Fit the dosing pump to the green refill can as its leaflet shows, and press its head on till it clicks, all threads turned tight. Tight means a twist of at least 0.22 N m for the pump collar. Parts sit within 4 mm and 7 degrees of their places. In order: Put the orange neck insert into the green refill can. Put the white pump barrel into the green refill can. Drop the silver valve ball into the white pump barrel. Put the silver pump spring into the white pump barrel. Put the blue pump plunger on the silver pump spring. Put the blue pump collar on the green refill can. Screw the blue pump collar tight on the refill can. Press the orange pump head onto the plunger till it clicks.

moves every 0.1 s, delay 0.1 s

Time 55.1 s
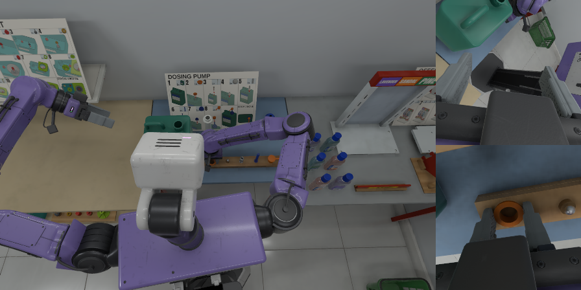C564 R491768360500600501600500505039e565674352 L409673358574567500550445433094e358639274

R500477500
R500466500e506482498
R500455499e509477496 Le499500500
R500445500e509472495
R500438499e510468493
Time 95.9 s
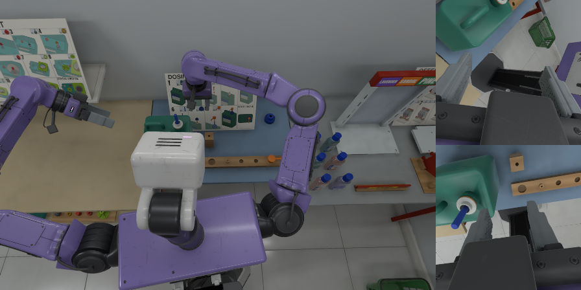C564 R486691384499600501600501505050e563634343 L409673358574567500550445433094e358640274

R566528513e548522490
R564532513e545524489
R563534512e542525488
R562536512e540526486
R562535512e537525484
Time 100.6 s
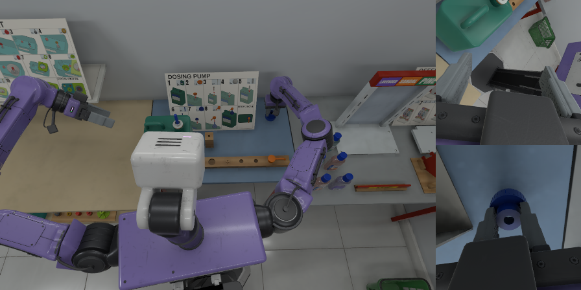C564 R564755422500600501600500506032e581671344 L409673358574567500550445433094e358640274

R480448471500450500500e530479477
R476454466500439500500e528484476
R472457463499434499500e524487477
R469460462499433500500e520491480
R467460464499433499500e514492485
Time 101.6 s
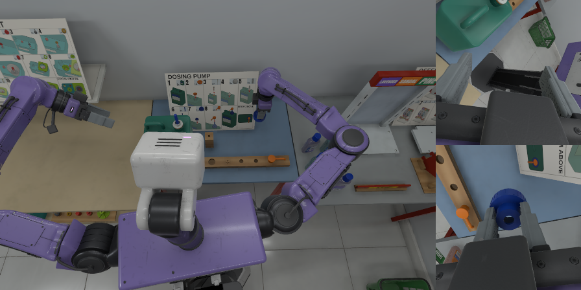C564 R540720397500600501481499598032e595661333 L409673358574567500550445433094e358640274

R453460486500433499500e483490515
R452461488499434500500
R452461489499434500500
R452462489500434500500
R452461489500434500500e472491519
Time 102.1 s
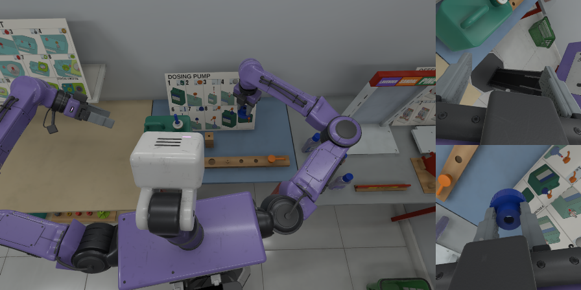C564 R521705392500600500410500544032e586656339 L409673358574567500550445433094e358639274

R452461489500434500500e470493519
R451461490500434500500e466494520
R451462490500434500500e465492518
R450464490500434500500e461493518
R449467489500434500500e459495517
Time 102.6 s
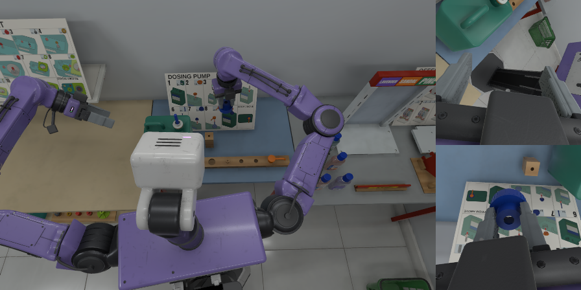C564 R501689387500600500411500455032e573653347 L409673358574567500550445433094e358640274

R447471488500434500500e454497517
R444477488500434501500e452502516
R442483488500434501500e448506515
R440489488500434501500e445511513
R440494487500434500500e442514510
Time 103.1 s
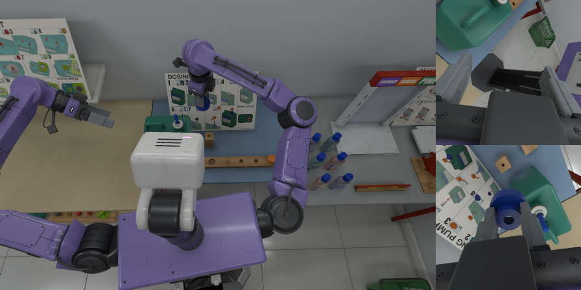C564 R479680382500600500481500402032e553653353 L409673358574567500550445433094e358640274

R441497487501436500500e440516507
R448501488501444500500
R458506491501456501500
R472512494500471501500
R484516497500484501500
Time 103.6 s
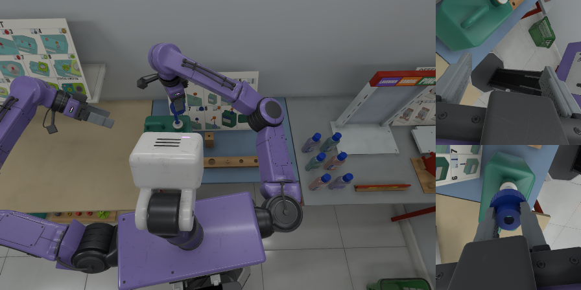C564 R459681378500600500552500414032e533660354 L409673358574567500550445433094e358640274

R493515498
R498511499
hold
hold
hold
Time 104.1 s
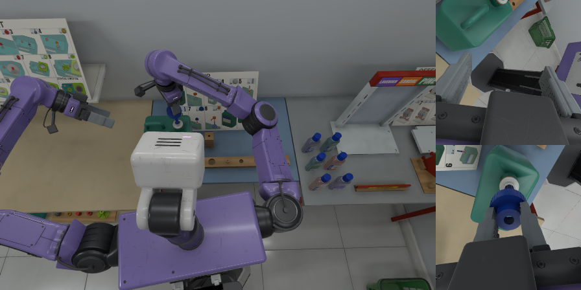C564 R458685377500600500557500418032e531664354 L409673358574567500550445433094e358640274

hold
R502510500
R502521500
R502529499
R502530499
R501530500e501528500
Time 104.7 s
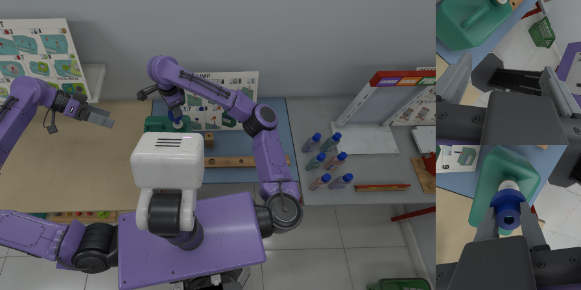C564 R458692377500600500557500418032e533670355 L409673358574567500550445433094e358640274

R500530500
R500528500
R500527500
R501529501
R501533504
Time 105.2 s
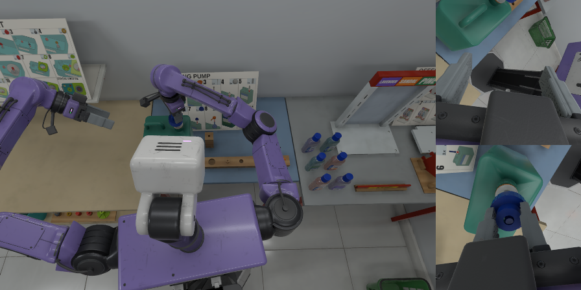C564 R458700376499600500557501418032e533678355 L409673356574567501550445433094e358640274

R499521505
R500510502
R501508499
hold
hold
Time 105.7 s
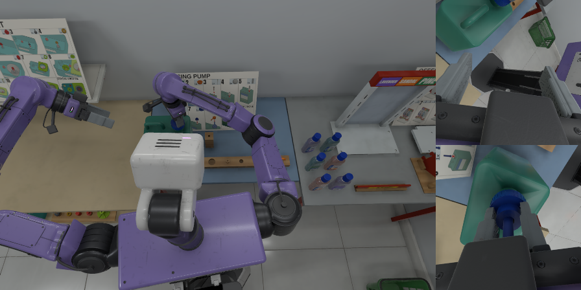C564 R458706377499600500557501418032e533682354 L409673358574567500550445433094e358640274

hold
R500501501500522500500
R501501500500545500500e506486503
R501501500500563500500
R501501499500570500500e509478503
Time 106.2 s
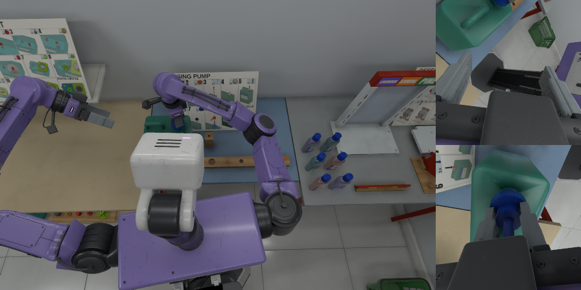C564 R458707377500600500524500403032e535679355 L409673358574567500550445433094e358640274

R501499499500571500500
R501499499500572500500e507474502
R501499499500573500500
R501499499500573500500e507474500
R501499499500573500500
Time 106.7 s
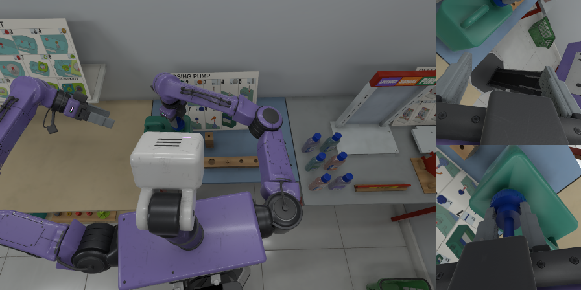C564 R458707377500600501432501427032e538669355 L409673358574567500550445433094e358640274

R501499499500572500500e502476499
R501499499500572500500
R501499499500572500500
R501499499500572500500e501473496
R501499499500572500500
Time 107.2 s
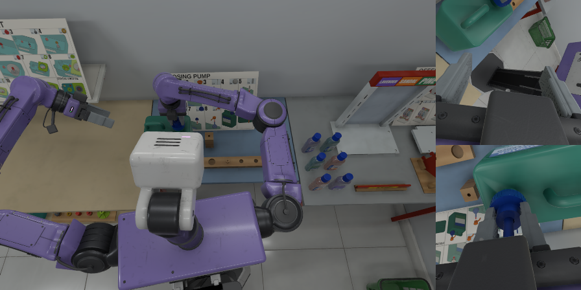C564 R458707377501600501401500517032e539659355 L409673358574567500550445433094e358640274

R501499499500572500500e498476495
R501499499500572500500
R501499500500572500500e495476494
R501499500500572500500
R501499500500572500500e495476492
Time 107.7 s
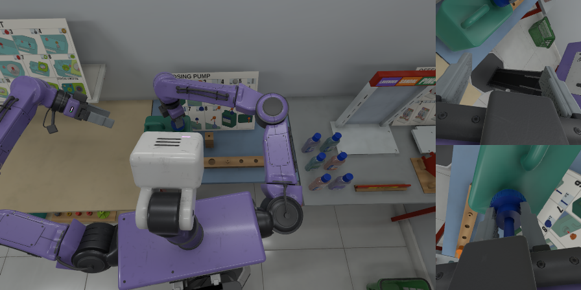C564 R458707377501600500461500592032e538649352 L409673358574567500550445433094e358640274

R501499500500572500500
R501499500500572500500e494476490
R501499500500572500500
R501500500500572500500e492476489
R502500500500572500500
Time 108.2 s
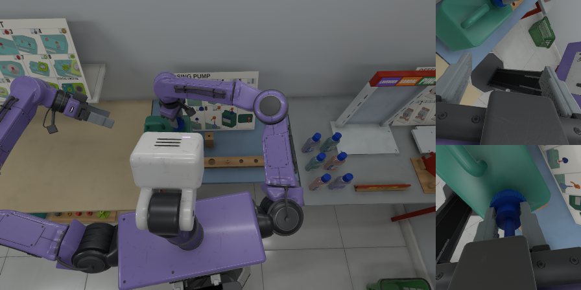C564 R458707377500600500556500583032e535639348 L409673358574567500550445433094e358640274

R502500499500572500500e491477487
R502500499500572500500
R502500499500572500500e488478485
R502500499500572500500
R502500499500572500500e486479483
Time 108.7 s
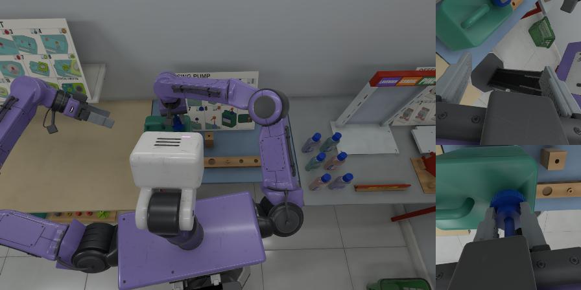C564 R458707377500600500600500498032e531630342 L409673358574567500550445433094e358640274

R502500498500572500500
R502500498500572500500e483481481
R502500498500569500500
R502500498500550500500
R501499499500529499500
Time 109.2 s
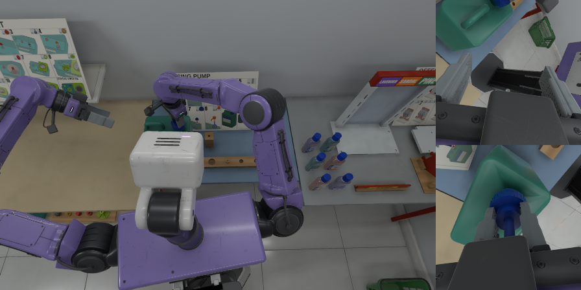C564 R458707377499600500557500418032e525622335 L409673358574567500550445433094e358640274

hold
R501499499
R501499499500500500500
hold
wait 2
R501499499500499500511
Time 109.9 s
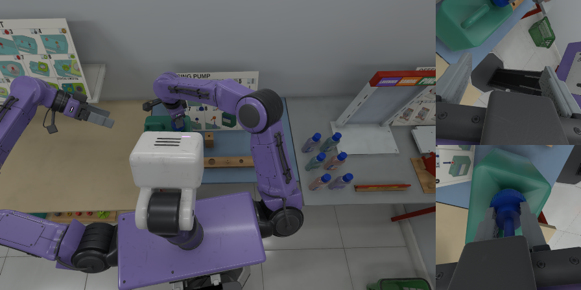C564 R458707377500600500548500412032e524622334 L409673358574567500550445433094e358640274

hold
hold
hold
R500500500500488500500
R500500500500467500500e510509511
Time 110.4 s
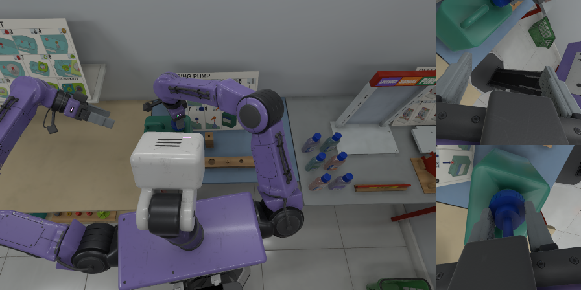C564 R458707377500600500550500414043e524622334 L409673358574567500550445433094e358640274

R500500500500447500500
R500500500500434500500e518519520
R500500501500430500500
R500500501500429500500e516523520
R499500501500428500500
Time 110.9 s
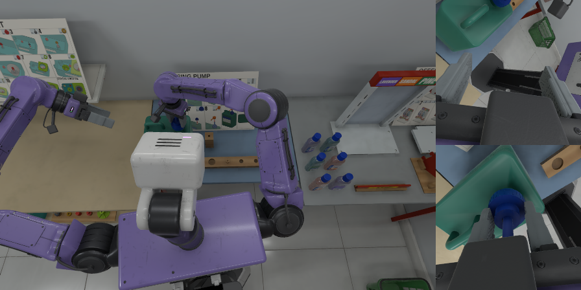C564 R458707377500600500598500479043e530628341 L409673358574567500550445433094e358640274

R499500500500428500500e513524518
R499500500500428500500
R500500499500429500500e510523515
R500500499500429500500
R500500499500429500500e508525513
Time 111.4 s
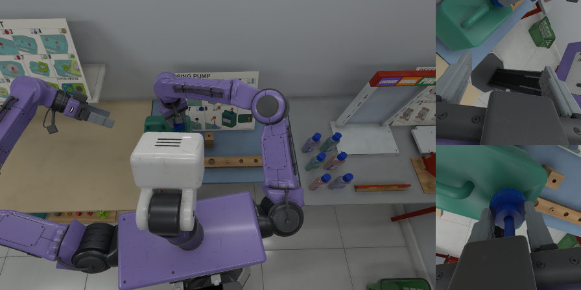C564 R458707377500600499571500571043e535637347 L409673358574567500550445433094e358640274

R500500499500428500500
R500500500500428500500e507526511
R500500500500428500500
R500501499500428500500e505525509
R501500499500428500500
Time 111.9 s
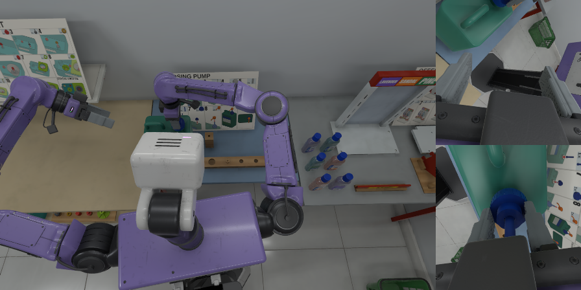C564 R458707377501600500479501598043e537647352 L409673358574567500550445433094e358640274

R501500499500428500500e504526508
R501500499500429500500
R501500500500429500500e503527506
R501500500500429500500
R501500500500428500500e502527504
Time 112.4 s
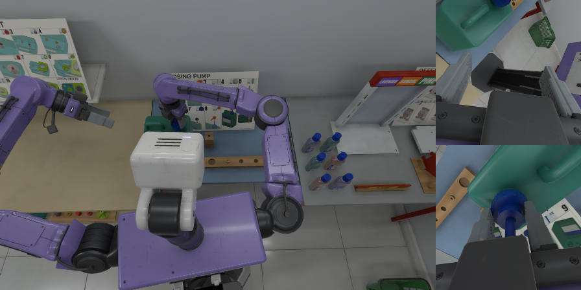C564 R458707376501600500407501536043e539657354 L409673358574567500550445433094e358640274

R501500500500428500500
R501500500500428500500e499528503
R501500501500428500500
R501501501500429500500
R501501501500429500500e497526500 Le500500501
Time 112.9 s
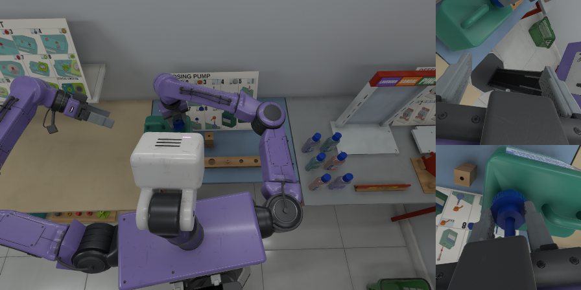C564 R458707377501600500419501441043e538667355 L409673358574567500550445433094e358640274

R501500500500429500500
R500500500500428500500e493527499
R500500500500428500500
R500501501500428500500e490528497
R500500501500428500500
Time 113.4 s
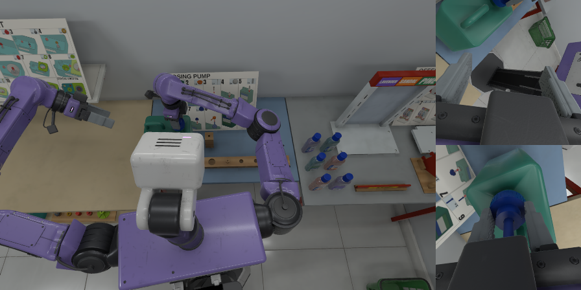C564 R458707377500600501506501400043e536677355 L409673358574567500550445433094e358640274

R500500501500440500500
R500500500500461500500
hold
hold
R500500500
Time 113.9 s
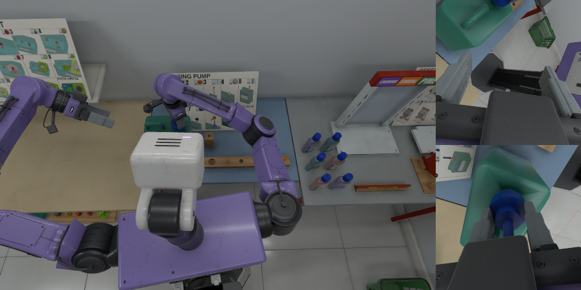C564 R458707377500600500556500417043e534682354 L409673358574567500550445433094e358640274

hold
R500500500500500500460
R500500500500500500460
R500500500500500500460
hold
R500500499500504500500
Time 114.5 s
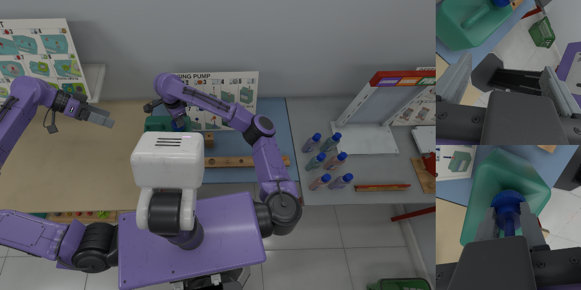C564 R458707377500600500556500417032e534682354 L409673358574567500550445433094e358640274

R500500499500522500500e502495501
R500500499500544500500
R500500499500561500500e508481503
R500500500500569500500
R500500500500571500500e507476503
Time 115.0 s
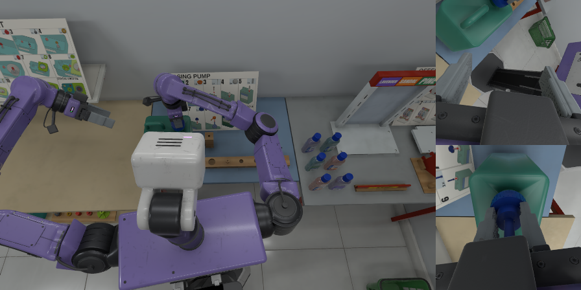C564 R459707377500600500504500400032e536677355 L409673358574567500550445433094e358640274

R500500501500572500500
R500500501500572500500e506476501
R500500502500572500500
R500500502500572500500e505474499
R500500503500572500500
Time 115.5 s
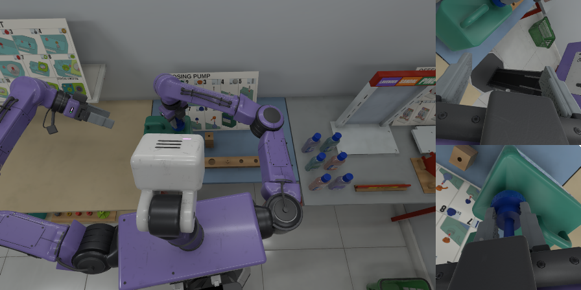C564 R458708376500600500419500442032e538667355 L409673357574567500550445433094e358640274

R501500503500572500500e503474498
R501500503500572500500
R502500503500572500500e502477497
R502500503500572499500
R503500503500572499500e499476495
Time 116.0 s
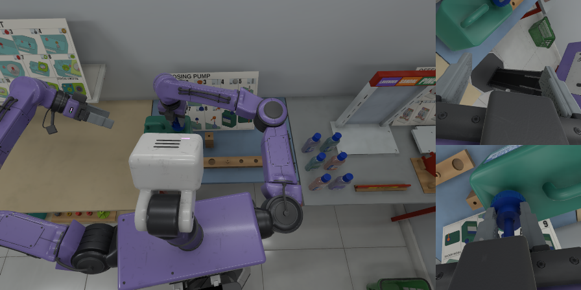C564 R458708376500600500407500536032e539657354 L408673358574567500550445433094e358640274

R503500503500572499500
R504500503500572499500e498476494
R504500502500572499500e497476493
R505500502500572499500e497476492
R505500501500572499500e495475491
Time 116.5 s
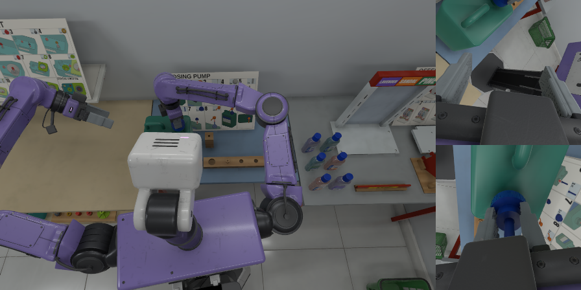C564 R457708377500600500480500598032e538648352 L408673358574567500550445433094e358640274

R505500501500572499500e494475490
R505500500499572499500e493475489
R505501499499572499500e492475488
R505501499499572499500e491476488
R505501498499572499500e490477487
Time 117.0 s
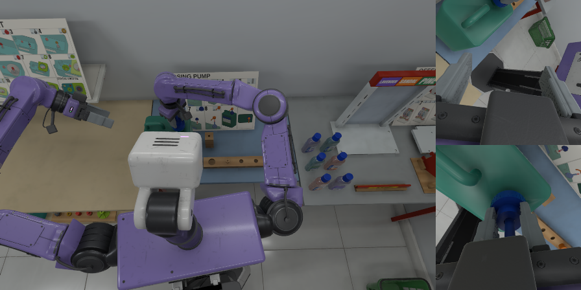C564 R457708377500600500572500570032e535638347 L408673358574567500550445433094e358640275

R504501498499572499500e489478486
R504501497499572499500e488478484
R503501497499572499500e486478483
R503501497500572499500
R502501497500571499500e483479482
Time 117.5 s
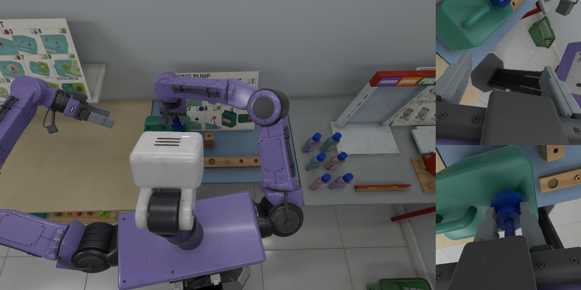C564 R458708378499600500597501477032e531629341 L409673358574567500550445433094e358640275

R502501497500571499500
R500501497500568499500
R500500498500550499500 L500500499
hold
R499500498
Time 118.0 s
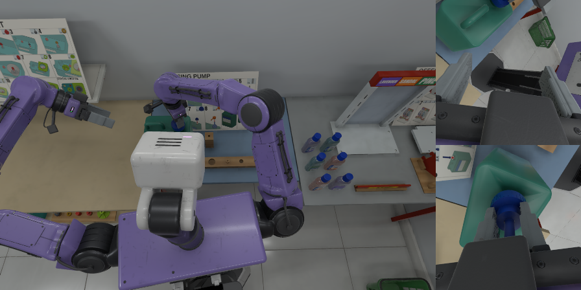C564 R459708377500600501551501414032e524622334 L409673358574567500550445433094e358640274

hold
hold
hold
R499500499499500500511
L500500500
R500500499
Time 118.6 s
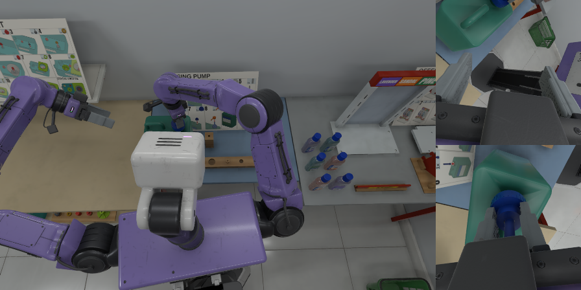C564 R458708377500600500548500412043e524622334 L409673358574567500550445433094e358640274

R500500499500499500500
R501500499500487500500e507504505
R501500499500466500500
R501500500500446500500
R500500500500434500500e518518519
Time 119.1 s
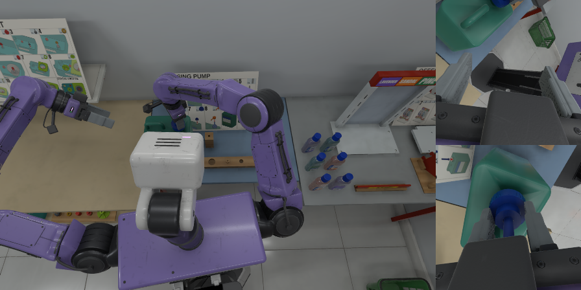C564 R458708377500600500564500423043e526624337 L409673358574567500550445433094e358640274

R500500501500430500500
R500500500500429500500
R501500500500429500500e516522518
R500500500500429500500
R500500500500429500500e514525517
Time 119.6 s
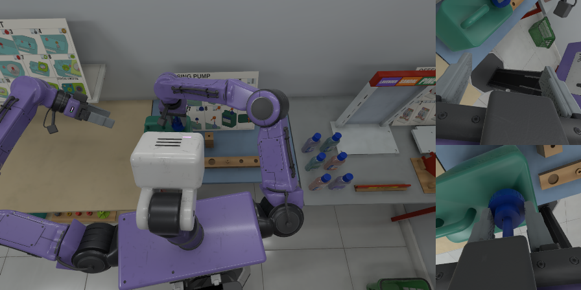C564 R458708377500600500600500509043e533632344 L409673358574567500550445433094e358640274

R501500501500428500500
R501500500500428500500e510525514 L500500500
R501500500500428500500
R500500500500429500500e507526512
R500500500500429500500
